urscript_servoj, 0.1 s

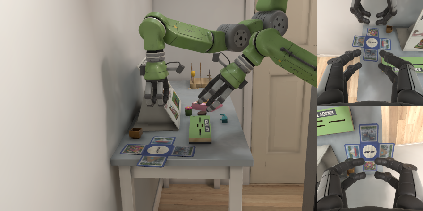R joints -8 6 61 40 129 136 77, 563 -129 161, 0 0 -100, 51 86 0, 20, tips 18 -18 131, 18 17 131, -18 17 131, -18 -18 131. L joints -43 -18 14 124 140 92 -102, 427 -55 175, 64 -31 -71, -44 -90 0, 42, tips 18 29 147, 18 -29 147, -18 -29 147, -18 29 146. Torso joints 774. Base. Camera 880 860 457, -29 -92 -27, -95 32 -5
servoj([-0.1404, 0.0977, 1.0632, 0.7045, 2.2465, 2.3801, 1.3507]) # right
rq_move(215) # right
set_thumb([0.018, -0.018, 0.131]) # right
set_index([0.018, 0.017, 0.131]) # right
set_middle([-0.018, 0.017, 0.131]) # right
set_ring([-0.018, -0.018, 0.131]) # right
servoj([-0.7570, -0.3130, 0.2484, 2.1648, 2.4438, 1.6003, -1.7760]) # left
rq_move(170) # left
set_thumb([0.018, 0.029, 0.147]) # left
set_index([0.018, -0.029, 0.147]) # left
set_middle([-0.018, -0.029, 0.147]) # left
set_ring([-0.018, 0.029, 0.146]) # left
set_torso([0.774])
set_base([0.000, 0.000, 0.0000])

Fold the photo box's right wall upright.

servoj([-0.1402, 0.1050, 1.0708, 0.6986, 2.2342, 2.3973, 1.3383]) # right
rq_move(214) # right
set_index([0.018, 0.018, 0.131]) # right
set_middle([-0.018, 0.018, 0.131]) # right
servoj([-0.7539, -0.3125, 0.2607, 2.1711, 2.4372, 1.6244, -1.7926]) # left
rq_move(171) # left
set_ring([-0.018, 0.029, 0.147]) # left
set_torso([0.748])
set_base([0.000, 0.000, -0.0001])
